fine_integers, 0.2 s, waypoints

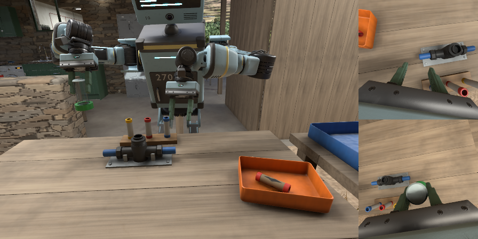R 583 -253 242, 46 10 -88, 20 -98 -1, 39. L 561 82 139, 44 -8 -90, -24 -97 -3, 53. Camera 1199 157 380, -92 -11 -36, -11 99 -3
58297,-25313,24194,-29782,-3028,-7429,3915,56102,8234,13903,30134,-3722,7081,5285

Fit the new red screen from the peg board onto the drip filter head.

58298,-25319,24208,-29779,-3028,-7431,2957,53877,4911,13922,29435,-5925,6779,5285
